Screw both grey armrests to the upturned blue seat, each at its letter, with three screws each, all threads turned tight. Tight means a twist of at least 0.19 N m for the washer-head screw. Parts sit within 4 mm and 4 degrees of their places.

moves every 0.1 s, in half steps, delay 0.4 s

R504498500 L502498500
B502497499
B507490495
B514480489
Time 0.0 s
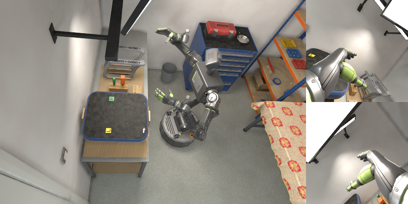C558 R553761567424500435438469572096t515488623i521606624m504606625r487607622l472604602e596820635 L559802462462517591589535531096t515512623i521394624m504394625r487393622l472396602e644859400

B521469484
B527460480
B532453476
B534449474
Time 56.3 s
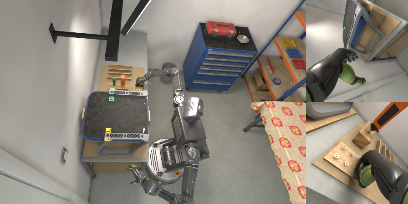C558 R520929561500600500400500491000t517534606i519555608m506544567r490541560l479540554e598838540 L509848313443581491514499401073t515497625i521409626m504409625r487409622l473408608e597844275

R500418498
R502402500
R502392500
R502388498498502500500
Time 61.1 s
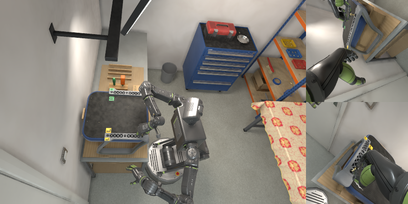C558 R525853391500600500401500484000t517534606i519555608m506544567r490541560l479540554e527805468 L509848313443581491514499401073t515497625i521409626m504409625r487409622l473408608e597844275

R503498506
R503498508
hold
hold
hold
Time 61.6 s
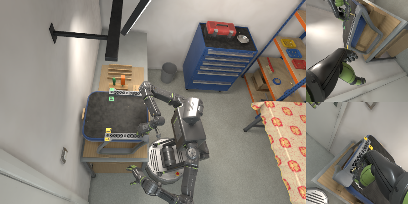C558 R525853391500600500401500484000t517534606i519555608m506544567r490541560l479540554e527805468 L509848313443581491514499401073t515497625i521409626m504409625r487409622l473408608e597844275

hold
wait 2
R504502502498500504500
R504506504495500508500
R504508504495500510500
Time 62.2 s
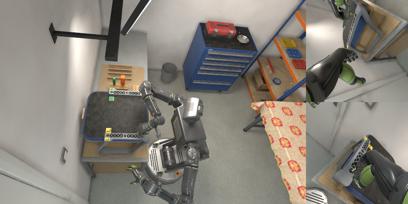C558 R525853392500600500401500484000t517534606i519555608m506544567r490541560l479540554e527805469 L509848313443581491514499401073t515497625i521409625m504409625r487409622l473408608e597844275

R504506504495500510500
R504506504495500508500
R502508504497500508500
R502510504
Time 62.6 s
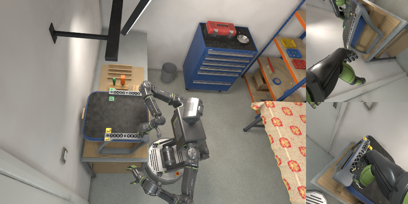C558 R526854392497600498401497484000t517534606i519555608m506544567r490541560l479540554e527806469 L509848313443581491514499401073t515497625i521409626m504409625r487409622l473408608e597844275

R502512504
R502512502
R502514502
R502514500
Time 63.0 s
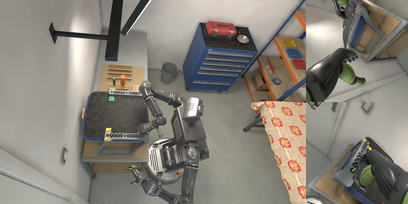C558 R525856392491599496402490484000t517534606i519555608m506544567r490541560l479540554e526806469 L509848313443581491514499401073t515497625i521409626m504409625r487409622l473408608e597844275

R500512500
R500508500
R502506500
R502504502
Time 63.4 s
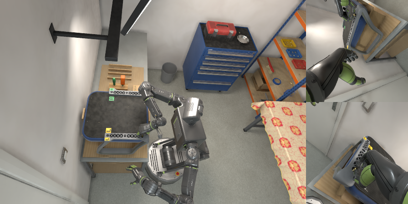C558 R525859392491600496402490484000t517534606i519555608m506544567r490541560l479540554e526808469 L509848313443581491514499401073t515497625i521409626m504409625r487409622l473408608e597844275

R504504502t501503499i501496498r499501499
hold
hold
hold
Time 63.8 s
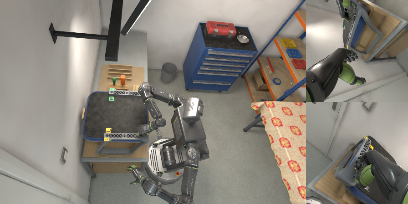C558 R525861392491599496402490485000t517535606i518556609m506544567r490541560l479540554e525809468 L509848313443581491514499401073t515497625i521409626m504409625r487409622l473408608e597844275

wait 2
R504496502
R504492502
R502492502502500500500
R502492504506500501500i501495497
R502498504t500502499
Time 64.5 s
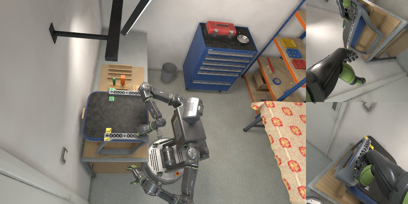C558 R525861392491599496402490485000t517535606i519556609m506544567r490542559l479540553e525809468 L509848313443581491514499401073t515497625i521409626m504409625r487409622l473408608e597844275

R502502502t500501500
R502504502t499503501i499499501m500500508r500498507l500499506
Ri500499501
Rt500504501i500499501
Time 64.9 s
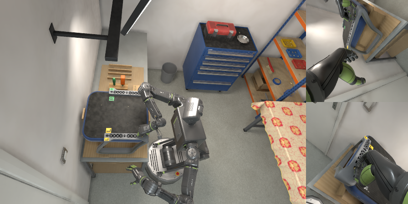C558 R525860392491600498402491484000t518538605i519552607m506544567r490542559l479540553e525808467 L509848313443581491514499401073t515497625i521409626m504409625r487409622l473408608e597844275

Rt500499500
Rt500501499i500498499m499500500
Rt500498499i500501499
Rt500494501i499508500
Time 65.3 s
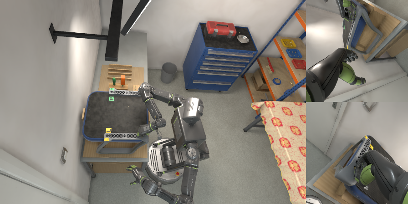C558 R525861392491600499402491484000t517539606i519552607m507543573r490540564l478539558e525809467 L509848313443581491514499401073t515497625i521409626m504409625r487409622l473408608e597844275

Rt500491502i498511501
Rt500491502i498510500
Rt500492502i499505500
Rt501495500
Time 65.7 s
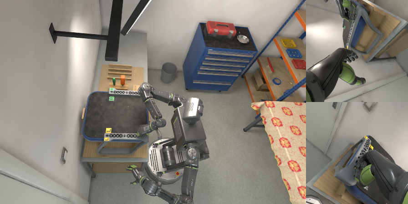C558 R525861392491600499402491484000t517539606i519552607m506543574r490540566l478539559e525809467 L509848313443581491514499401073t515497625i521409626m504409625r487409622l473408608e597844275

Rt500496500
R502498502
R502486502
R502472502t500499500
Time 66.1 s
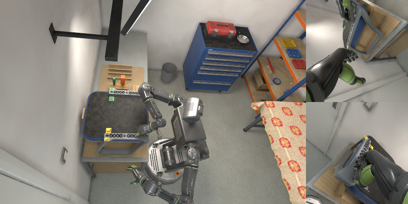C558 R525861392491600499402491484007t517531607i518563608m506543574r490540566l478539559e525809467 L509848313443581491514499401073t515497625i521409626m504409625r487409622l473408608e597844275

R502466502t500501500
R502470502500500498500t500502500
R502482504501500494500t500502500
R500492504501500490500
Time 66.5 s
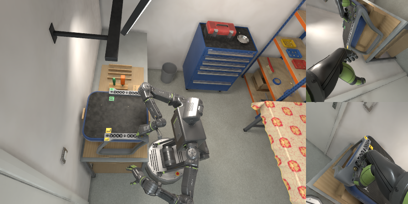C558 R525859392491600499402491484010t517528606i518563608m506543574r490540566l478539559e525808467 L509848313443581491514499401073t515497625i521409626m504409625r487409622l473408608e597844275

R500498502501500488500
R500498502501500490500
R500498502
hold
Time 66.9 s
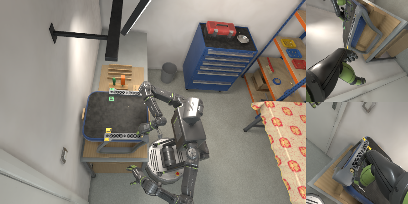C558 R525854392494600499401494484009t517530606i518563608m506543574r490540566l478539559e526806468 L509848313443581491514499401073t515497625i521409626m504409625r487409622l473408608e597844275

R502498502500500500500
hold
hold
hold
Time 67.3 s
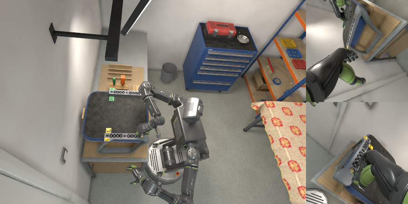C558 R525854392500600500401500484008t517530606i518563608m506543574r490540566l478539559e526807469 L509848313443581491514499401073t515497625i521409626m504409625r487409622l473408608e597844275

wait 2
R502494528
R501490554
R499492582
R497496600e525512603
R496498610e536518616
R498498610e548524617
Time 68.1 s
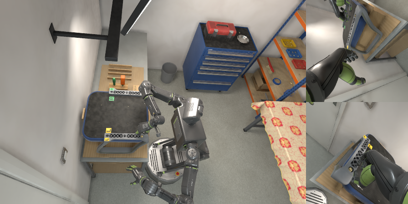C558 R525854395500600500401500484008t517530606i518563608m506543574r490540566l478539559e526807471 L509848313443581491514499401073t515497625i521409626m504409625r487409622l473408608e597844275

R498498610
R496498610
R496498610
R498498612
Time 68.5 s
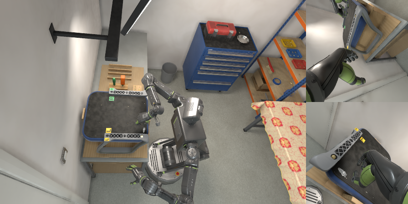C558 R524853416499600499401499484008t517530606i518563608m506543574r490540566l478539559e532810492 L509848313443581491514499401073t515497625i521409626m504409625r487409622l473408608e597844275

R498498612
R498498612
R496498612502500500500
R496498612
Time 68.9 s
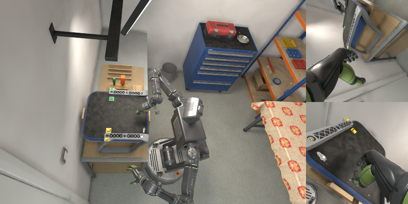C558 R524853440500600499401500484008t517530606i518563608m506543574r490540566l478539559e547818517 L509848313443581491514499401073t515497625i521409626m504409625r487409622l473408608e597844275

R498498610
R498498610
R498498610
R496500610e576530507 Le502500500
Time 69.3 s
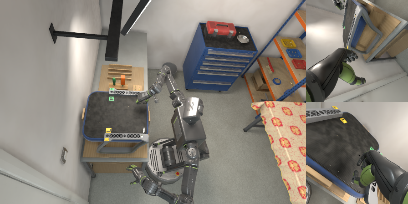C558 R523853463500600500401500484008t517530606i518563608m506543574r490540566l478539559e571829534 L509848313443581491514499401073t515497625i521409626m504409625r487409622l473408608e597844275

R496500608502498500500e558528499
R496498608
R496498610
R498500610
